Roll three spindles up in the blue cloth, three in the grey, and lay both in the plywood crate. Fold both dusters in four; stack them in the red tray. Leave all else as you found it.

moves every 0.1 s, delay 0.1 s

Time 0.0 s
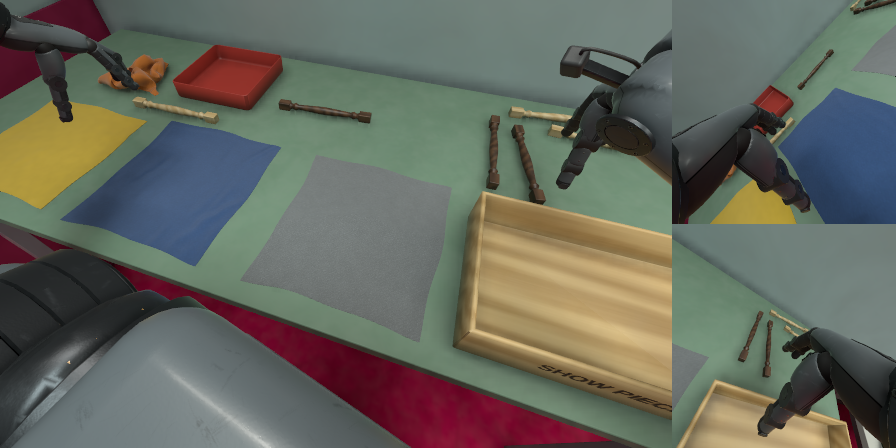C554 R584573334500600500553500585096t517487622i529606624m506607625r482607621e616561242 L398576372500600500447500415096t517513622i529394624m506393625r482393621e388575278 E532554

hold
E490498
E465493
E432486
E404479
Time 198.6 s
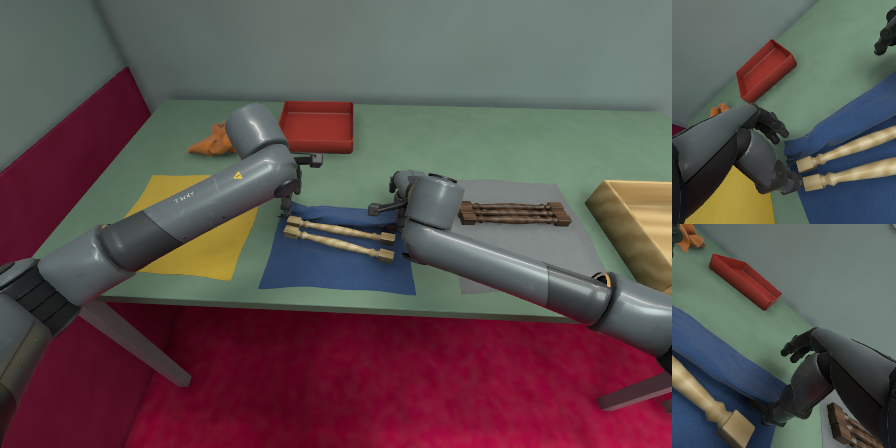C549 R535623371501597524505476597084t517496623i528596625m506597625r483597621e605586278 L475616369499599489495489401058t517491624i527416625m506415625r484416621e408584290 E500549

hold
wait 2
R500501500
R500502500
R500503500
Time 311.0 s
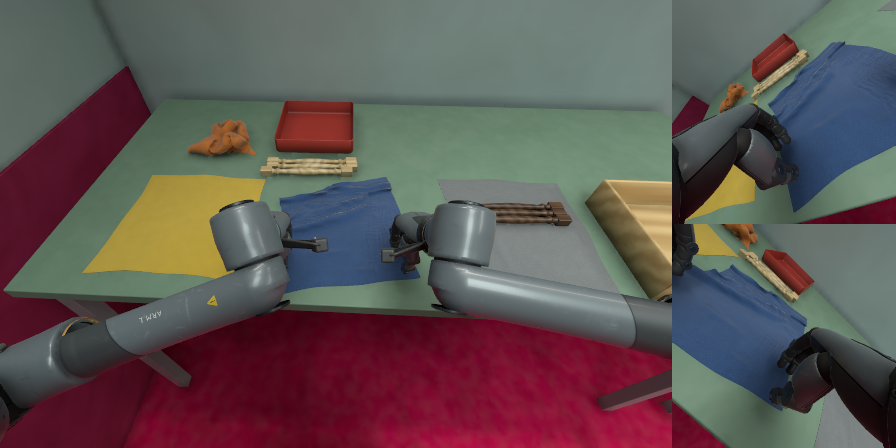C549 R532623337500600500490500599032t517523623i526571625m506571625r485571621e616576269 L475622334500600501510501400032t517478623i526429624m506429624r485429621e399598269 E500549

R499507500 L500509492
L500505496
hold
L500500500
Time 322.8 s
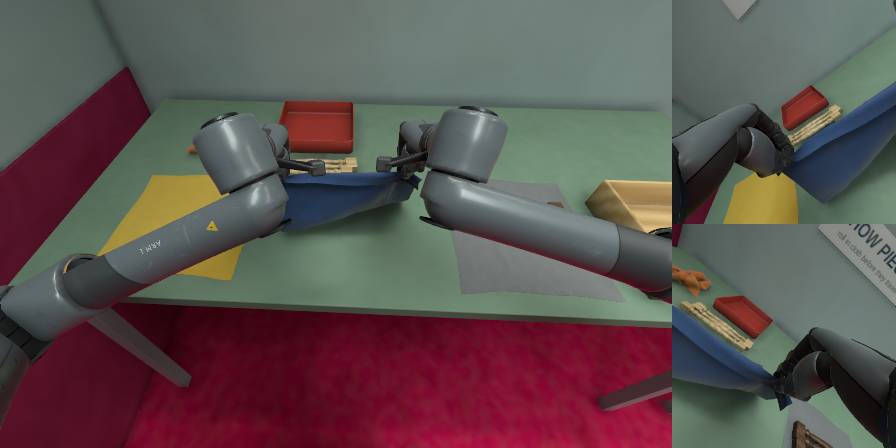C549 R532589364500596530498470596000t516537624i524549624m506549625r487548621e610570281 L476588360499595530503530405000t517457622i524448624m506445624r487451621e402587283 E500549

R501476513507502500500e498492506 L501476517506502499500
R501476512507502500500 L501475516507502500500
R501476512506502500500 L500476516507502500500
R501476513506502501500 L501476516506502500500
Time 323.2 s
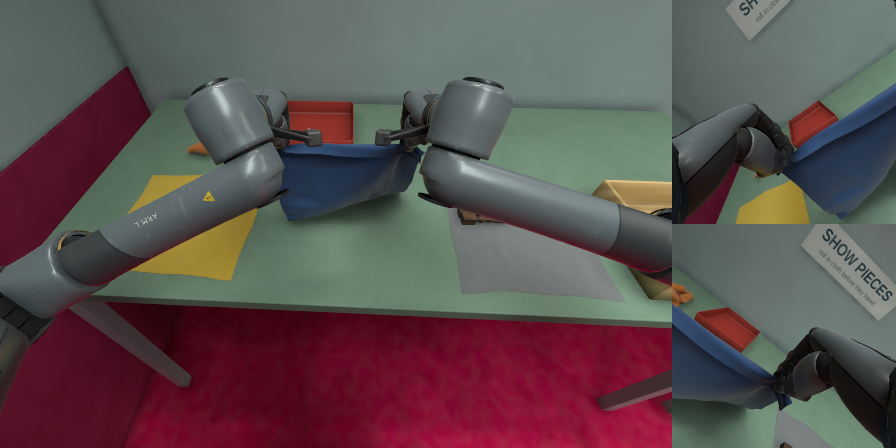C549 R533578370501592539500461592000t516537624i524549624m506549625r487548621e609567284 L476578368500592539500539408000t517457622i524448624m506445624r487451621e403583287 E500549

R501476513506502500500 L500476517506501500500
R501477513506502500500 L501476517506501500500
R501476513506501500500 L501476516506502500500
R501476513506501500500 L501476516506502500500
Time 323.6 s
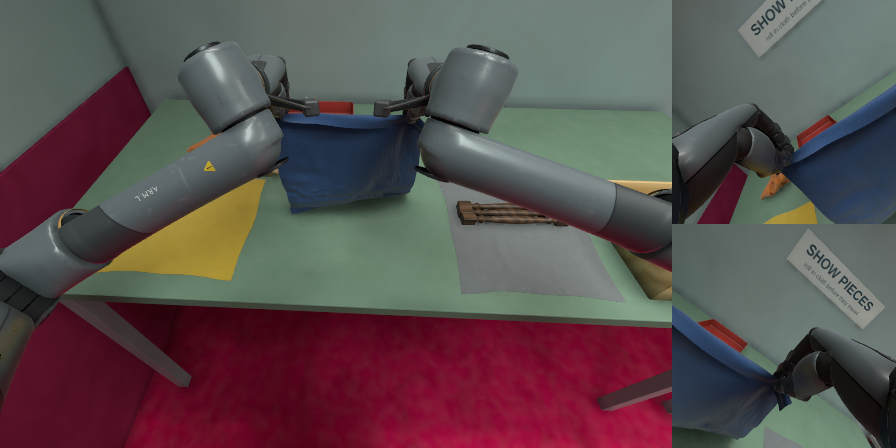C549 R533567376502588547503453588000t516537624i524549624m506549625r487548621e607565287 L476567376501588547498547412000t517457622i524448624m506445624r487451621e405579291 E500549

R500475514506502500500e495489508 L501476516506502499500
R500476514505502500500e493490509 L501476517505502499500
R501475514505501499500e492492509 L500476517505501499500
R501476513505501499500e494493507 L500476516505501500500
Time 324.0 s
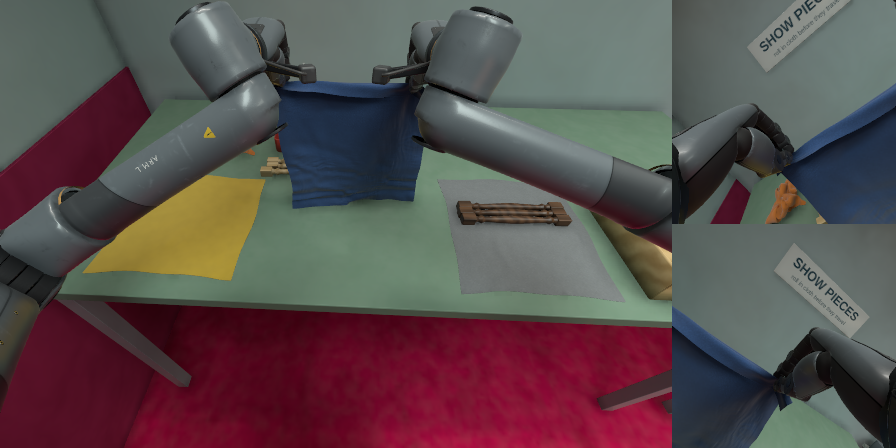C549 R533556382503584554505446584000t516537624i524549624m506549625r487548621e604561291 L477556383503584554495554416000t517457622i524448624m506445624r487451621e407575295 E500549

R501477512505501500500e495492506 L501477515505501500500
R501480511504501500500 L501479514505501499500
R501484509504501500500 L501484511504501499500
R500489506503501500500 L500490507503501500500
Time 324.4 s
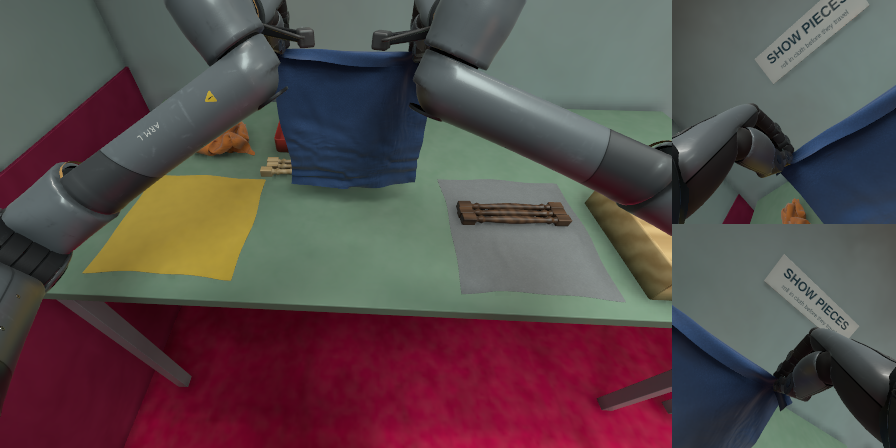C549 R534546388505581559506441580000t516537624i524549624m506549625r487548621e601557294 L477546391505580560494560420000t517457622i524448624m506445624r487451621e409570298 E500549

R500494503 L500494503
hold
hold
hold
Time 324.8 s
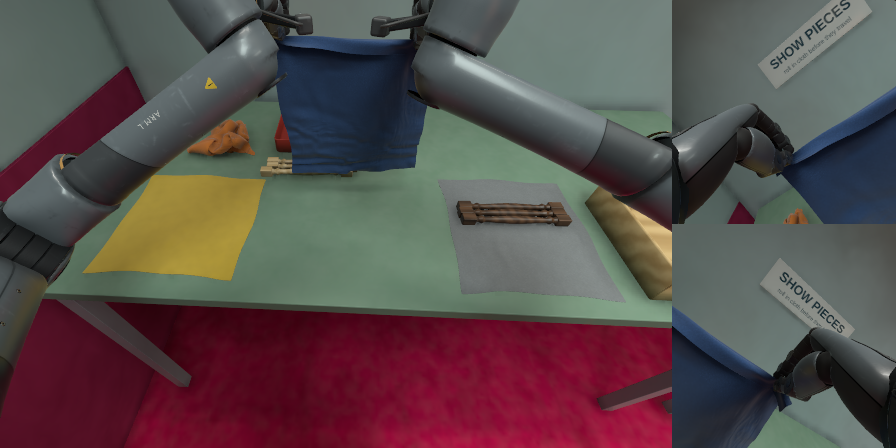C549 R534543390505579561507439579000t516537624i524549624m506549625r487548621e600557295 L477543393505578562494562422000t517457622i524448624m506445624r487451621e410569299 E500549

hold
hold
L500500500
hold
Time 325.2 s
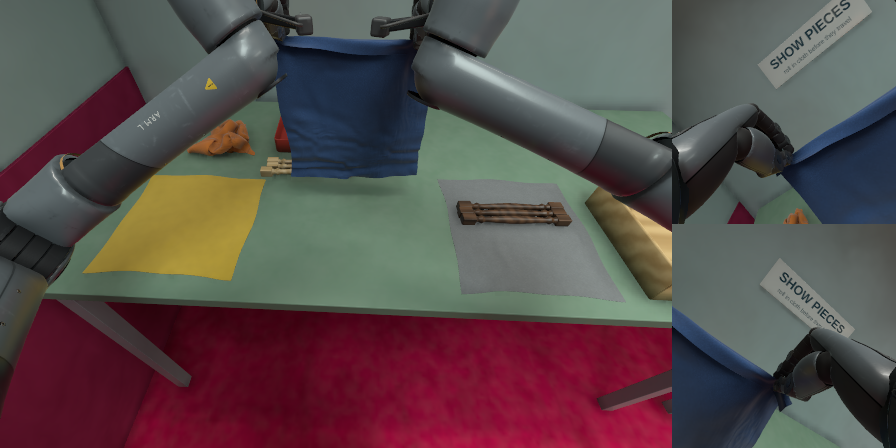C549 R534543390505579561507439579000t516537624i524549624m506549625r487548621e600557295 L477543393505578562494562422000t517457622i524448624m506445624r487451621e410569299 E500549

hold
hold
hold
hold
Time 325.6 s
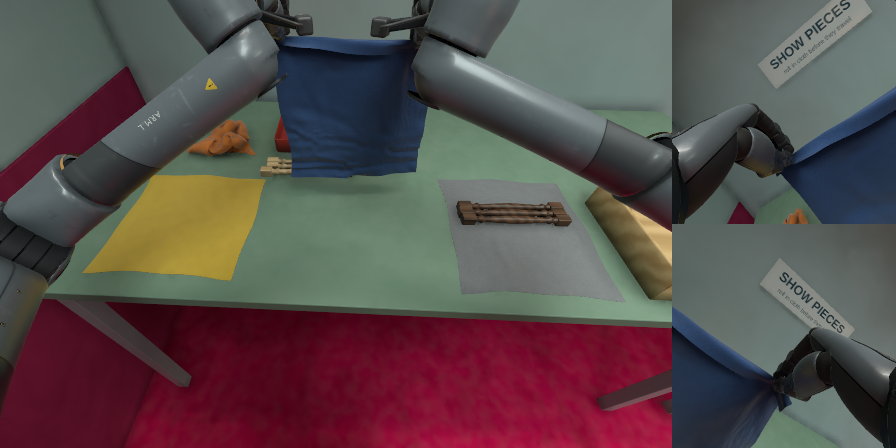C549 R534543390505579561507439579000t516537624i524549624m506549625r487548621e600557295 L477543393505578562494562422000t517457622i524448624m506445624r487451621e410569299 E500549

hold
hold
hold
hold
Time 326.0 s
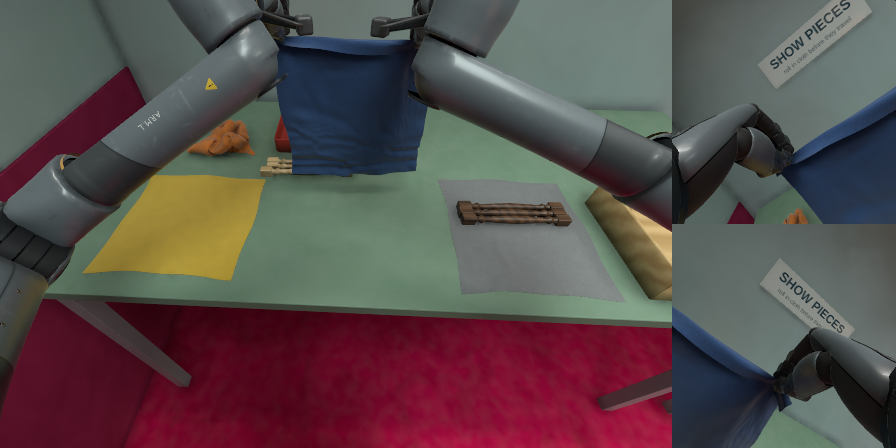C549 R534543390505579561507439579000t516537624i524549624m506549625r487548621e600557295 L477543393505578562494562422000t517457622i524448624m506445624r487451621e410569299 E500549

hold
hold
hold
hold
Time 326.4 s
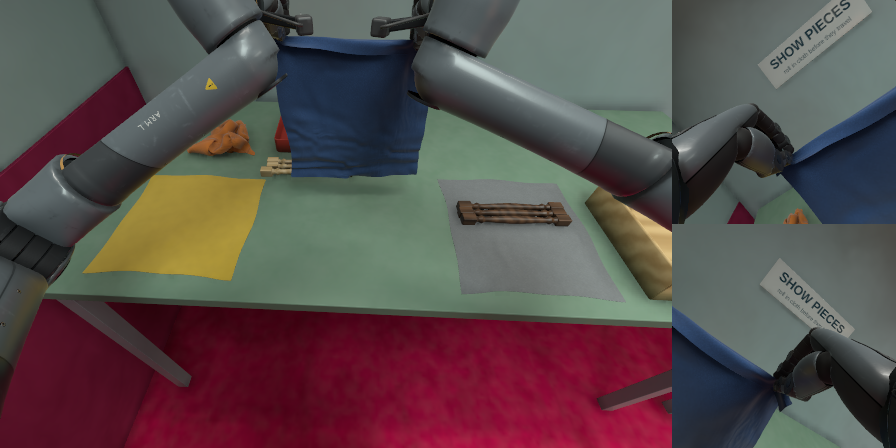C549 R534543390505579561507439579000t516537624i524549624m506549625r487548621e600557295 L477543393505578562494562422000t517457622i524448624m506445624r487451621e410569299 E500549

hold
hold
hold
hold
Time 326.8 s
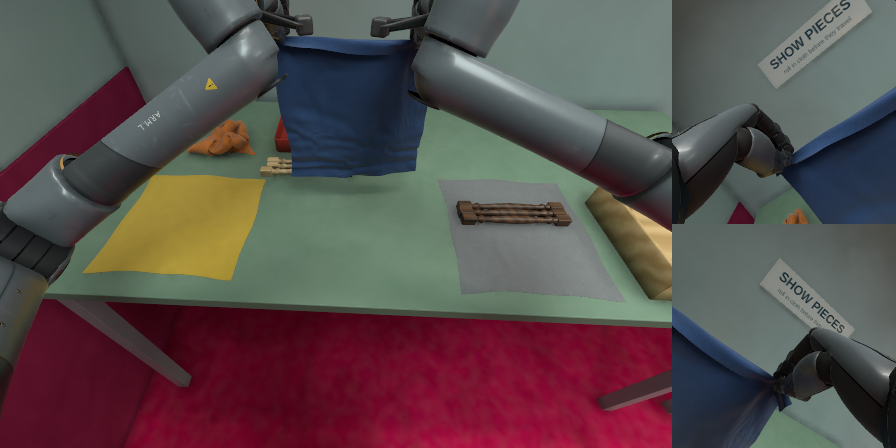C549 R534543390505579561507439579000t516537624i524549624m506549625r487548621e600557295 L477543393505578562494562422000t517457622i524448624m506445624r487451621e410569299 E500549

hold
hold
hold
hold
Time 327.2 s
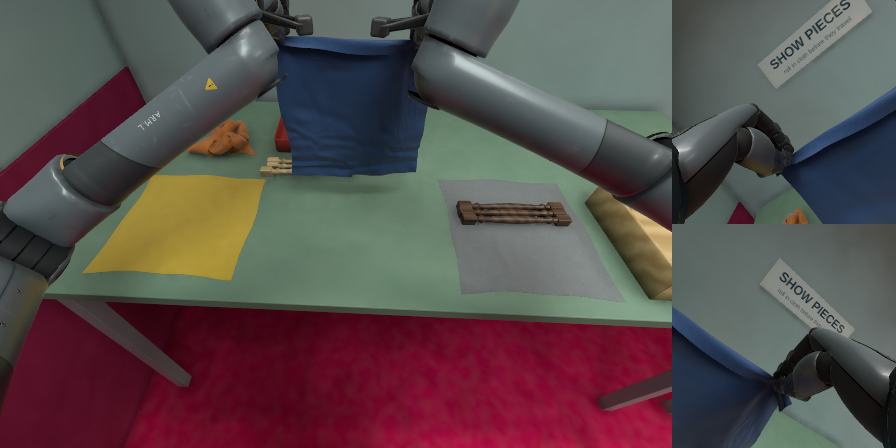C549 R534543390505579561507439579000t516537624i524549624m506549625r487548621e600557295 L477543393505578562494562422000t517457622i524448624m506445624r487451621e410569299 E500549

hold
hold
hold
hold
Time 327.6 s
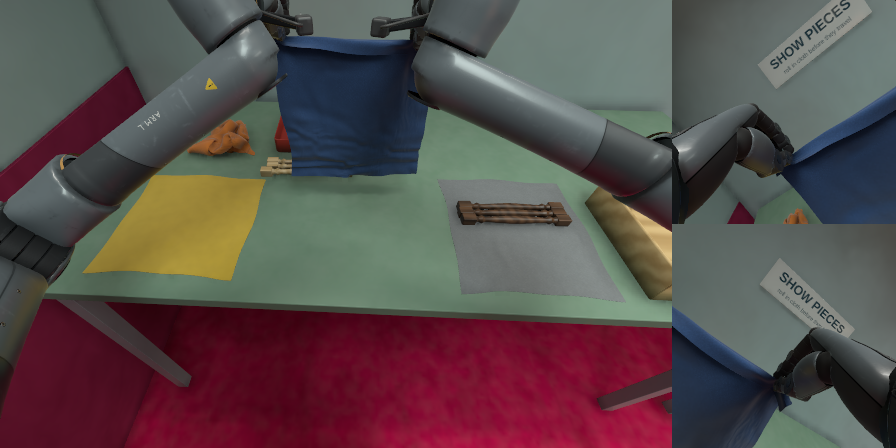C549 R534543390505579561507439579000t516537624i524549624m506549625r487548621e600557295 L477543393505578562494562422000t517457622i524448624m506445624r487451621e410569299 E500549

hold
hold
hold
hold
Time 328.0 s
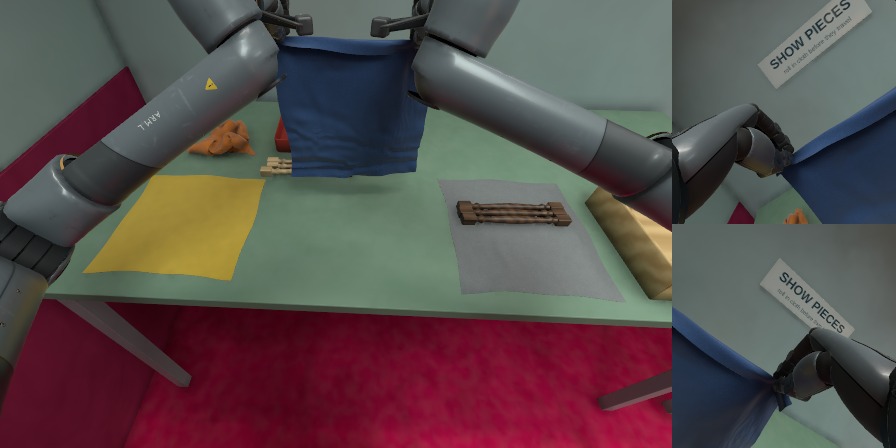C549 R534543390505579561507439579000t516537624i524549624m506549625r487548621e600557295 L477543393505578562494562422000t517457622i524448624m506445624r487451621e410569299 E500549

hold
R500501502 L500501502
R500502505 L500503505
R500505510 L500505509
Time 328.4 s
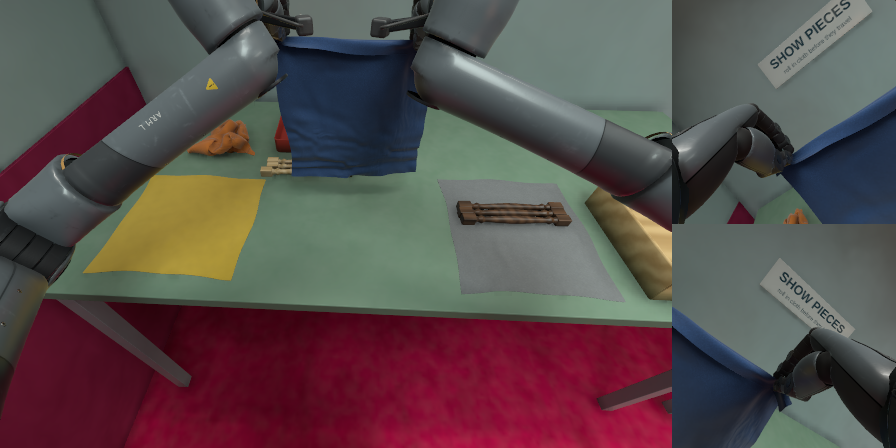C549 R534544390505579561507439579000t516537624i524549624m506549625r487548621e600557295 L477544393505578562494562422000t517457622i524448624m506445624r487451621e410569299 E500549

R500508514 L500508514
R500511516 L500511517e503499502
R499512517 L500513518
R499514516 L499514516
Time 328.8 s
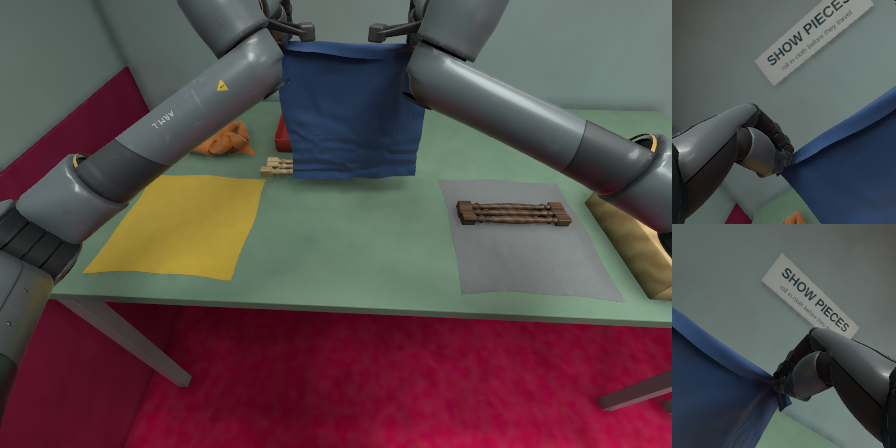C549 R534548396505579561507439579000t516537624i524549624m506549625r487548621e598558296 L477547400505579562494562422000t517457622i524448624m506445624r487451621e412569300 E500549

R500515513 L499516512499501500500
R500518508 L500517508
R500519503 L500518503
R500518496499500500500 L499519496499499500500
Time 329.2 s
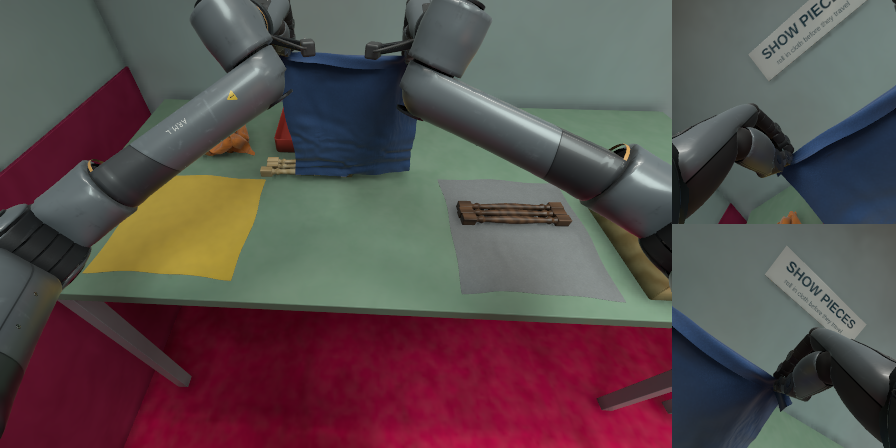C549 R534555401505579561507439579000t516537624i524549624m506549625r487548621e596561297 L477555404505579561493561421000t517457622i524448624m506445624r487451621e413571300 E500549

R500517491498500500500e506504495 L500517491498500500500
R500516487497500500500 L499516487497500500500
R500516484497500500500 L499516484497500500500
R499516483497500501500 L499516484497500501500
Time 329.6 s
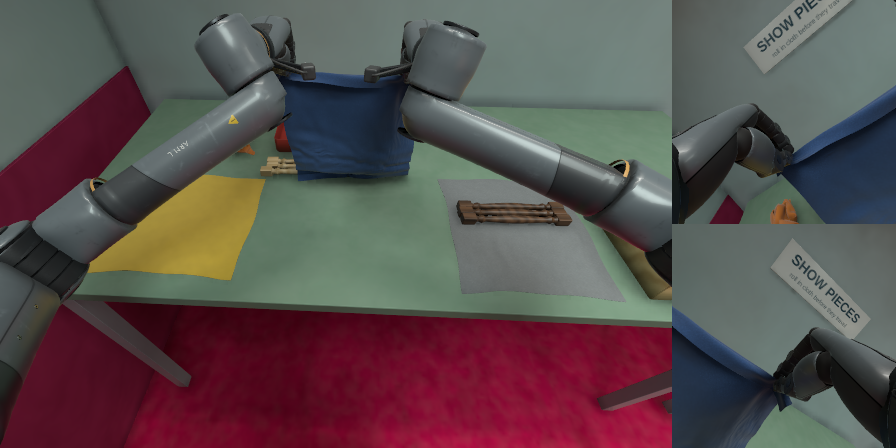C549 R534562397505581558507442581000t516537624i524549624m506549625r487548621e598564295 L477562400505581558493558419000t517457622i524448624m506445624r487451621e411575297 E500549

R499516484496500500500 L499516484496500501500
R499516484496500500500 L499516484496500500500e492504492
R499516484496500500500 L499516484496500500500
R499516484496500500500 L499516484496500500500
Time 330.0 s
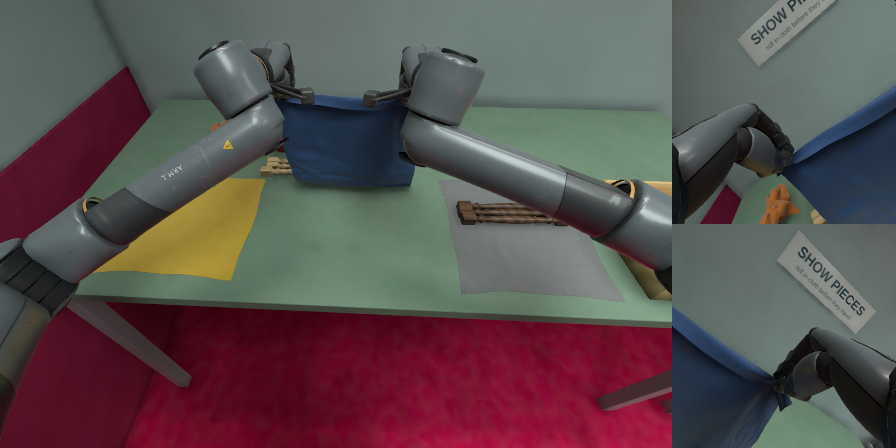C549 R533570390505584554507446584000t516537624i524549624m506549625r487548621e601567292 L477570393505584554493554416000t517457622i524448624m506445624r487451621e408579293 E500549

R499516484497500500500 L500516484497500500500
R499516484497500501500 L499516484497500501500
R499516484496500501500 L499516484496500501500
R499516484496500500500 L500516484496500500500
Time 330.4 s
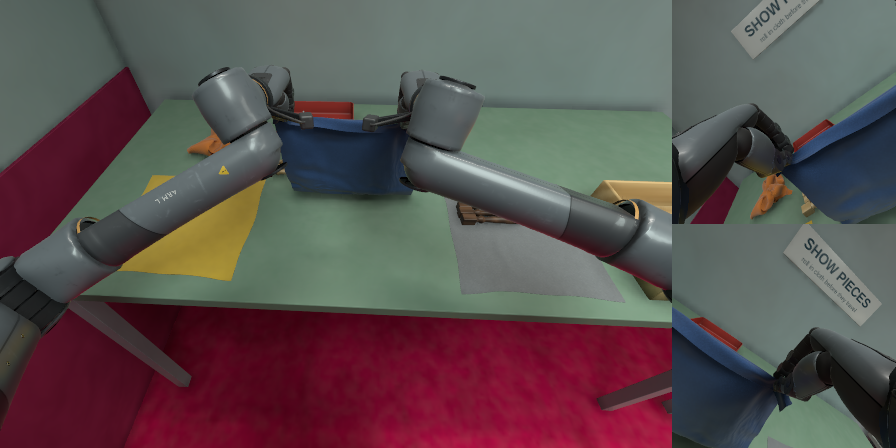C549 R533577383504587550507450586000t516537624i524549624m506549625r487548621e603570289 L476577386504587550492550414000t517457622i524448624m506445624r487451621e405582290 E500549

R499516484496500500500e505503494 L499516484496500500500
R499516484497500500500e505502494 L499516484497500501500
R500515485497500500500 L499515485497500501500
R500509491 L500509491
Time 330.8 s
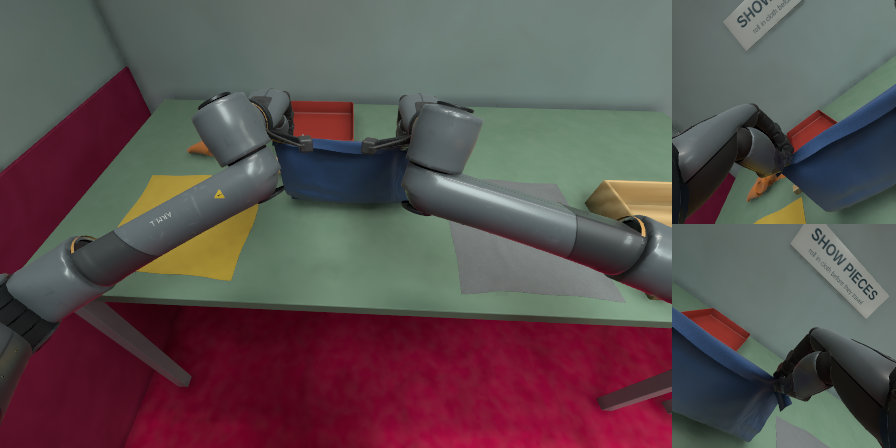C549 R532585376504589546507454589000t516537624i524549624m506549625r487548621e605572286 L476584379504589545492546411000t517457622i524448624m506445624r487451621e403585286 E500549

L500503497499500500500
R500501500499500500500
R500500500
hold
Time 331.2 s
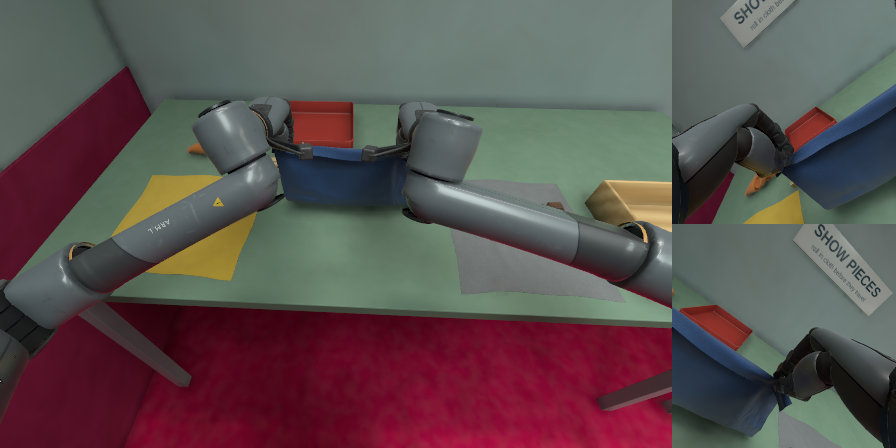C549 R532586374504590544507456589000t516537624i524549624m506549625r487548621e606572285 L476586377504590544492544411000t517457622i524448624m506445624r487451621e402586284 E500549

hold
hold
hold
R500507493499500500500 L500507493498500500500
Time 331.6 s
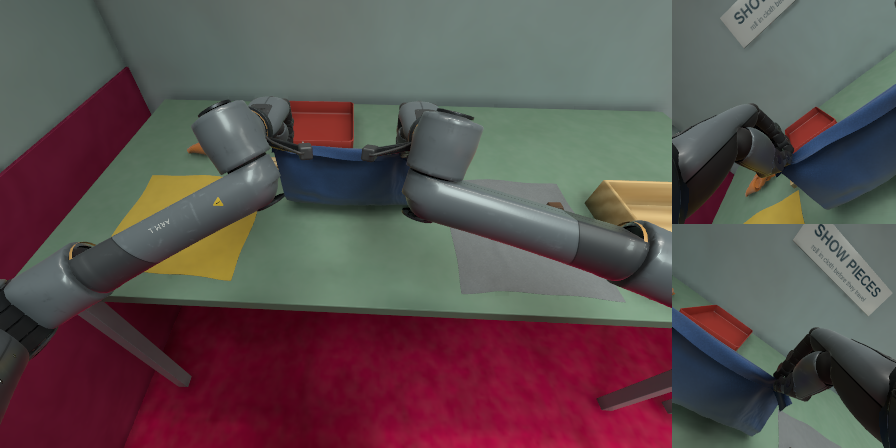C549 R532586374504590544507456589000t516537624i524549624m506549625r487548621e606572285 L476586377504590544492544411000t517457622i524448624m506445624r487451621e402586284 E500549

R499514486497500500500 L499514486497500500500e494502493
R499516483496500500500 L499516484497500500500
R499516484496500500500 L499516484496500500500
R499516484496500501500 L499516484495500501500
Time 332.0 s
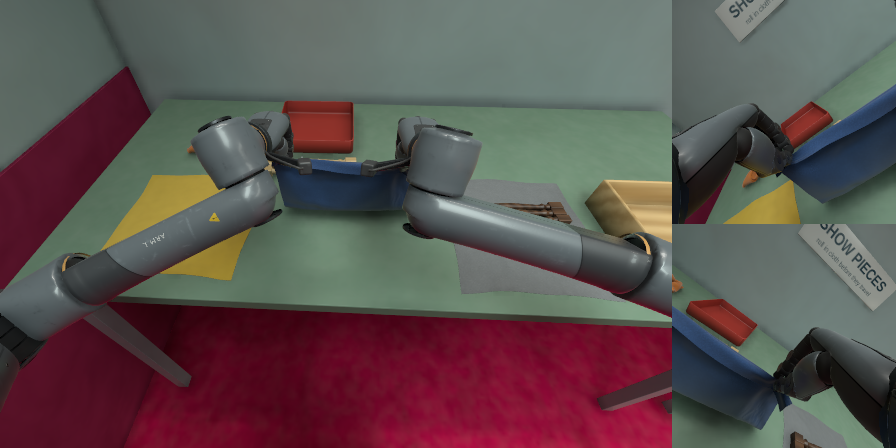C549 R532591368504592540507460591000t516537624i524549624m506549625r487548621e607574283 L476591372504591541492541409000t517457622i524448624m506445624r487451621e400587282 E500549

R499516484495500501500 L499516484495500501500
R500516484495500500500 L499516484495500501500
R500516484495501500500e503501495 L499516484495500500500
R499516484495501500500 L500516484495500500500
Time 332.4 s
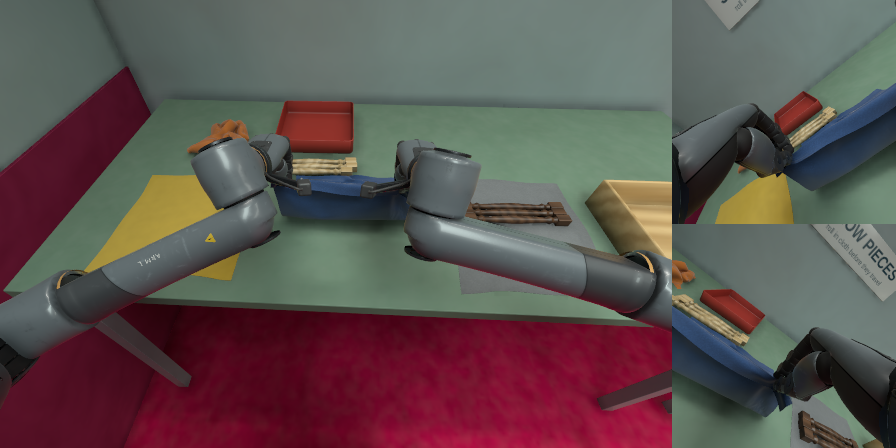C549 R532599361503594534508466594000t516537624i524549624m506549625r487548621e608576280 L475599364503594534492534406000t517457622i524448624m506445624r487451621e399590278 E500549

R499516485495500500500 L500516484495500501500
R499516484495500501500 L499517484495500501500
R499515484495500501500 L499516484495500500500
R499515484495500500500 L499516484495500500500
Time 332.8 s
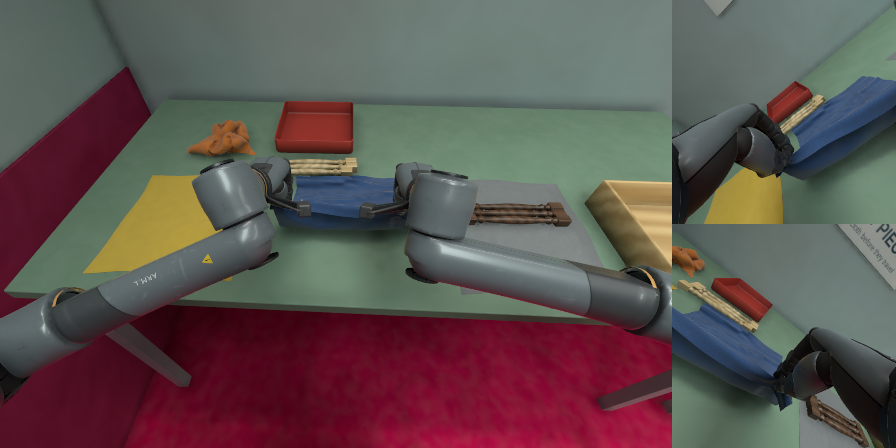C549 R531606354502596527509473596000t516537624i524549624m506549625r487548621e609578278 L475606357502596527492527404000t517457622i524448624m506445624r487451621e397592274 E500549

R499516484495500500500 L500515484495500501500
R499516484495500500500 L500516484495500501500
R500516484495500500500 L500516485495500500500
R499516484495500501500 L499516484495500500500e495501493
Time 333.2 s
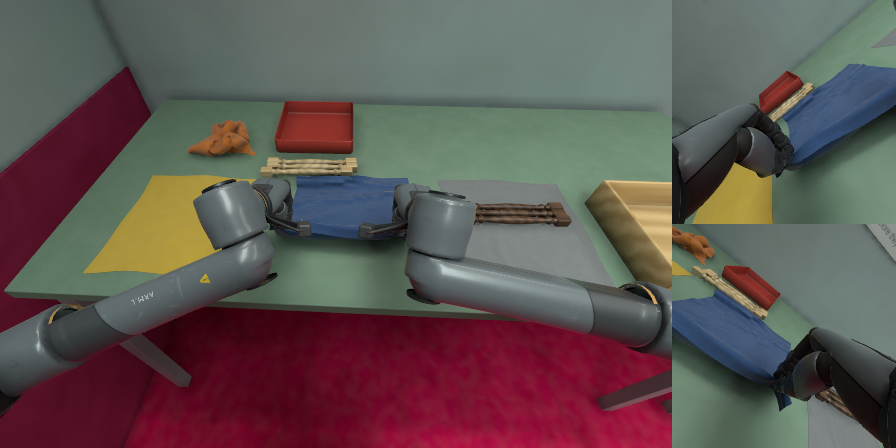C549 R531613347502598520509480598000t516537624i524549625m506549625r487548621e610580275 L475614350502598520492520402000t517457622i524448624m506445624r487451621e396594270 E500549

R499516484495500501500e503502494 L499516484495500501500
R499516484495500500500e503501495 L499516485495500501500
R499516484494500500500 L499515484495500500500
R499515484494500501500 L499515483494500500500
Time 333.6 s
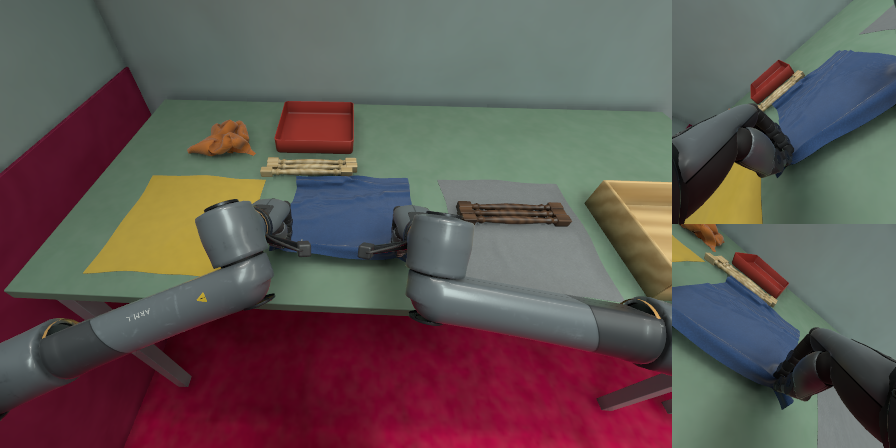C549 R531621340502599512509488599000t516537624i524549625m506549625r487548621e611582272 L474621343501599512492512401000t517457622i524448624m506445624r487451621e395594267 E500549

R499514483494500501500 L499514483494500501500
R500512484494500500500 L499512485494500501500
R500510486495500500500 L500510486495500500500
R499506490497500500500 L500507490497500500500
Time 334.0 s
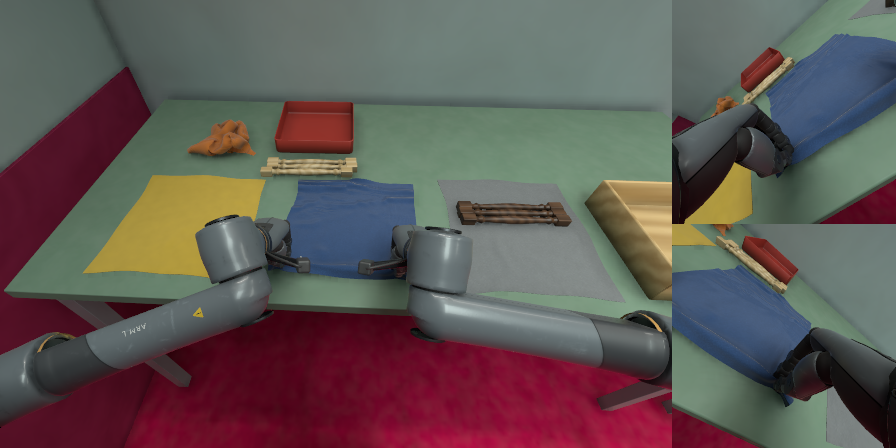C549 R530626332501600503509497600000t516537624i524549625m506549625r487548621e612584270 L474626335500600504492504400000t517457622i524448624m506445624r487451621e394596264 E500549

R499503494498500500500 L499504494498500501500
R500502498
hold
R500500500
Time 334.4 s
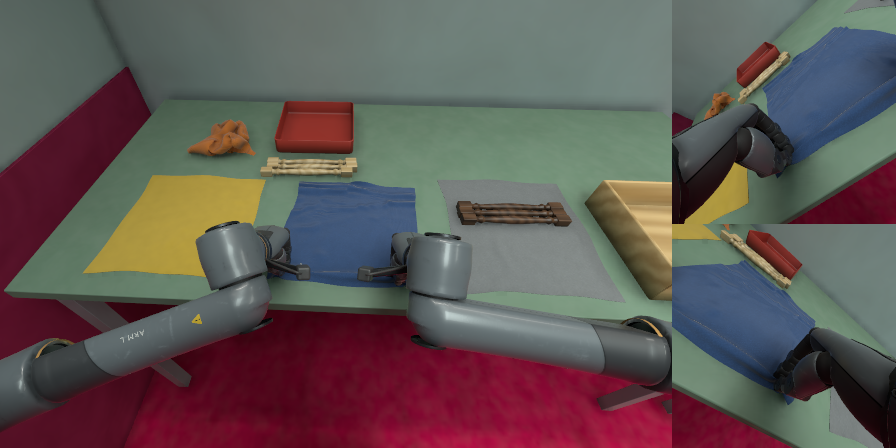C549 R530628330501600501509499600000t516537624i524549625m506549625r487548621e612584269 L474628333500600501492501400000t517457622i524448624m506445624r487451621e394596262 E500549

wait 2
R500501500 L500501500
R500503500 L500503500
R500504500 L500504499
R500504500 L500504500
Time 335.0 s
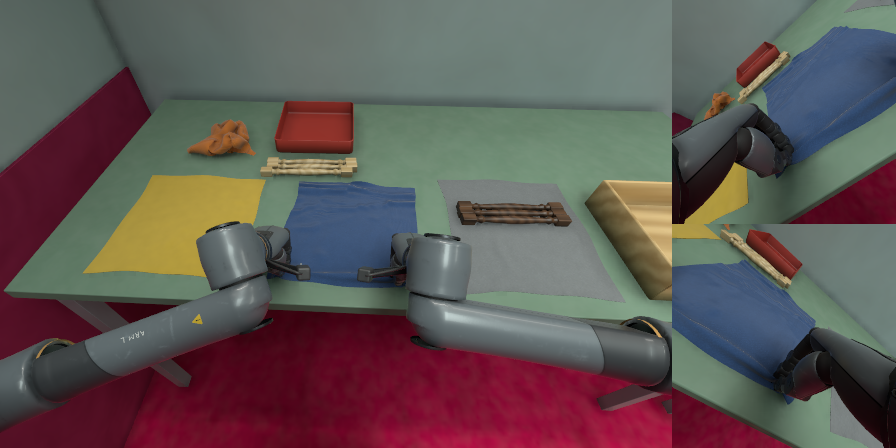C549 R530629330501600501509499600000t516537624i524549625m506549625r487548621e612585269 L474629333500600501492501400000t517457622i524448624m506445624r487451621e394596262 E500549

R500503500 L500503500
L500502500
L500502500
hold
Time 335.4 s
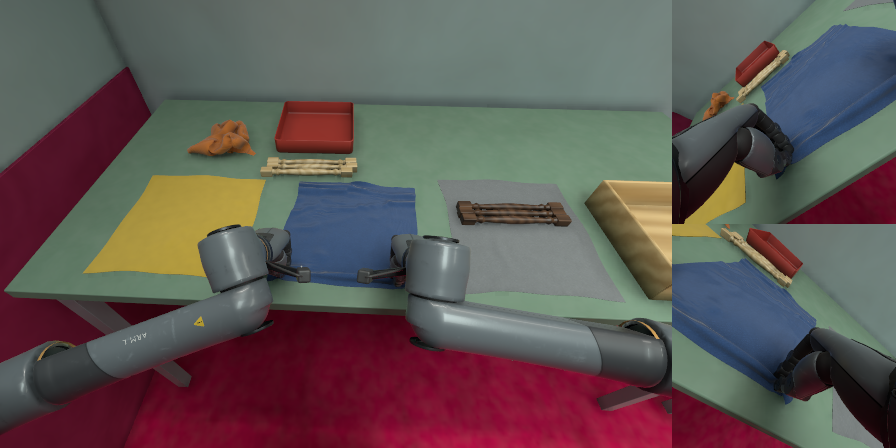C549 R530629330501600501509499600000t516537624i524549625m506549625r487548621e612585269 L474630333500600501492501400000t516457622i524447624m506445624r487451621e394597262 E500549

hold
Rt502512497i500495498m500499499r500502500 L500501499t501497499i500502498m500500499r500498501
R500501499t501501499i501505501m500508500r499511501 L500501498t501507501i501494500m500494500r499491501
R500501498t501489499i501516501m500515500r499516501 L500501498t500517502i501484501m500486501r499483501
R500501498t501485499i502521500m500517500r498517500 L500501498t500520502i502483501m500485501r498480501
R500501498t501484500i502520499m500514500r499510499 L500500497i501486500r499488499
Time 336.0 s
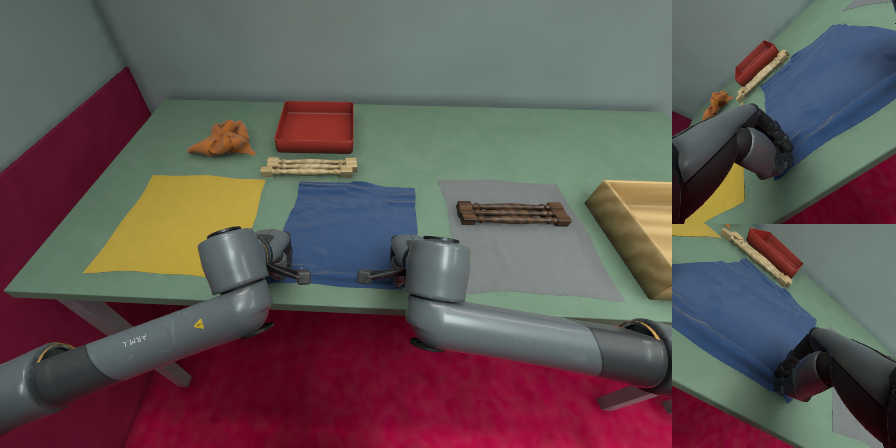C549 R530629330501600501509499600002t516536624i524553626m506556625r487557622e612585268 L474630332500600501492501400007t517463623i525441624m506439624r486442622e394597261 E500549

Rt500492500i502516498m500509500r499509499 L500501497i501491500m500494500r499494499
R500501499i501510498 L500501498t500503500i500496500
R500500498i500502500 L500501497t500503500i500501500m500499500
R500501498i500497501r500501500 L499501497
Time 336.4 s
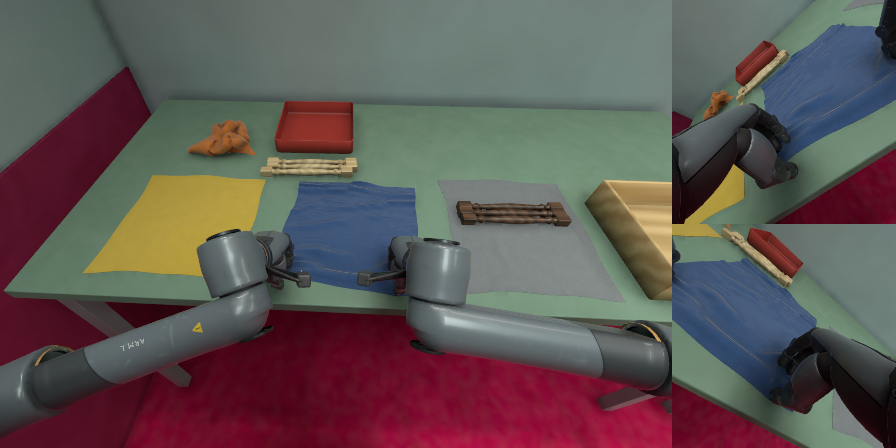C549 R530630329500600501509499600034t517522623i526575623m506571625r485570621e612585268 L474630331500600501492501400031t517476623i526427625m506428625r485429621e393597261 E500549

R500501499t500502500i500502501r500498500 L500501497t500503500
R500501498t500507499i500501500m500498499 L500501497t500503500
Rt501510498i500499500m500497499r500498500 L500501497
Rt501510498i500497500 Lt500502501m500501500
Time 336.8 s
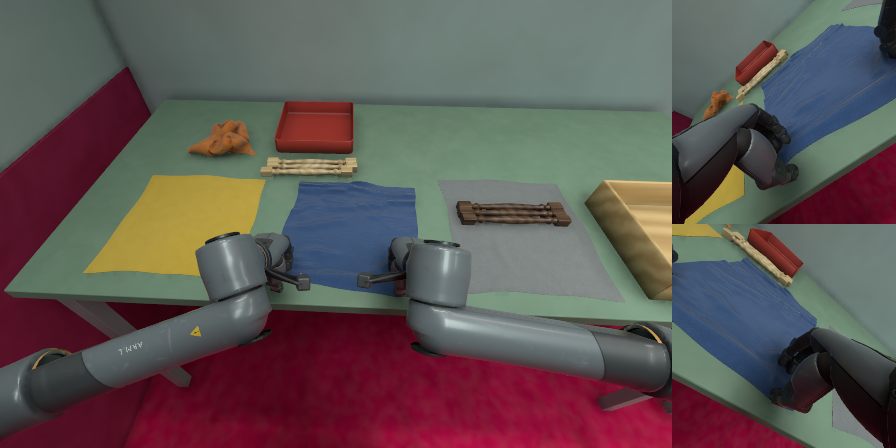C549 R530630328501600501509499600033t517524623i526576624m506571624r485570621e612585268 L474630330500600501492501400033t517478623i526429624m506428625r485429621e393597260 E500549

Ri500497500m500498500r500499500
Rt500502500m500498500r500498500
Rt499489502i500497500m500503501r500502500
Rt499489502 Lt500501500
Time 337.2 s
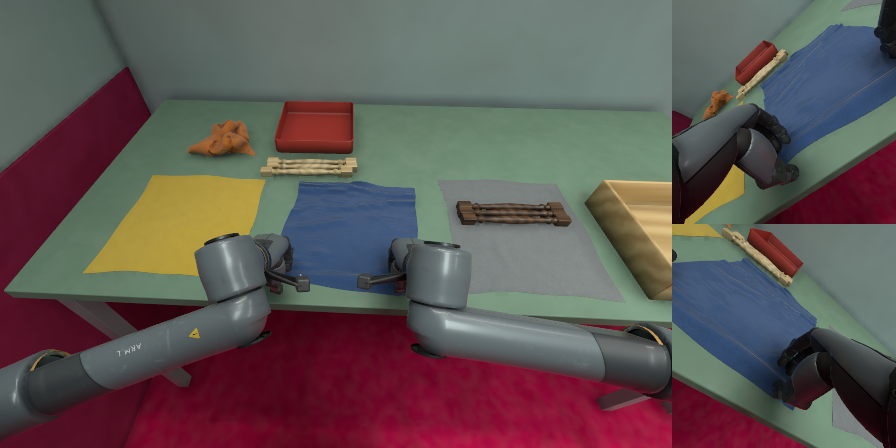C549 R530630328501600501509499600020t518533621i526573624m506568624r485568621e612585268 L473630329500600501492501400033t517478624i526429624m506429624r485429621e393597260 E500549

Ri500497500
Rt500495501i500499501
Rt500496501 L500501500
Rt500496501i500501500
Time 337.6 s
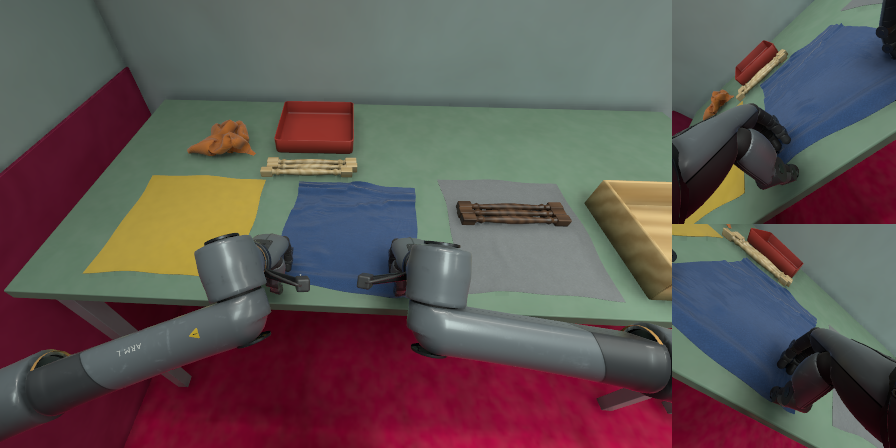C549 R530630328501600501509499600030t517524623i526570625m506571625r485571621e612585268 L473630329500600501492501400033t517478624i526429624m506429624r485429621e393597260 E500549

R501501500 L500500500t500501500
R502498501t500497500 L500497503t499500500
R504494503 L500492507
R508488507 L501485514t500499500
